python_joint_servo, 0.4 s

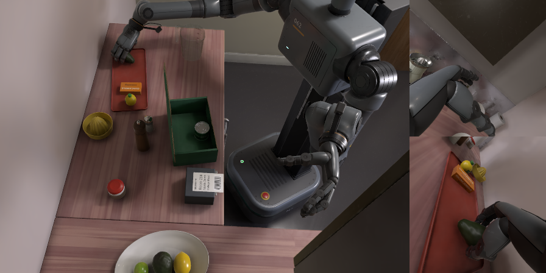R joints 9 49 8 74 75 -53 -67, 588 -562 32, 31 -20 -93, 78 62 13, 50, tips 17 11 124, 26 75 124, 6 79 124, -15 73 121. L joints 14 13 13 144 -17 -80 102, 505 398 452, 98 -13 -13, -13 -99 3, 96, tips 17 13 122, 29 -106 123, 6 -107 125, -18 -107 121. Torso joints 697. Base. Camera 866 572 1135, -30 -46 -84, -88 48 5
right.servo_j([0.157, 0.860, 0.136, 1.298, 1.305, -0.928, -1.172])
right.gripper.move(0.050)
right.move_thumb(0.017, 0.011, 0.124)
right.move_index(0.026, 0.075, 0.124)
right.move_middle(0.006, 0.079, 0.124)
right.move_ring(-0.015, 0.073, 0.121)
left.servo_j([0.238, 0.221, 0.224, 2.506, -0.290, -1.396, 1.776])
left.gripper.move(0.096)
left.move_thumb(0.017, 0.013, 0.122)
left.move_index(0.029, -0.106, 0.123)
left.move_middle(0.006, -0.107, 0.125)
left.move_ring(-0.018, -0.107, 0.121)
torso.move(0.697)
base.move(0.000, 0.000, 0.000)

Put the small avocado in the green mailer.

right.servo_j([0.133, 0.886, 0.155, 1.371, 1.295, -0.954, -1.109])
right.gripper.move(0.035)
right.move_thumb(0.018, 0.022, 0.123)
right.move_index(0.025, 0.068, 0.124)
right.move_middle(0.006, 0.075, 0.124)
right.move_ring(-0.015, 0.070, 0.120)
left.servo_j([0.237, 0.221, 0.226, 2.508, -0.288, -1.396, 1.775])
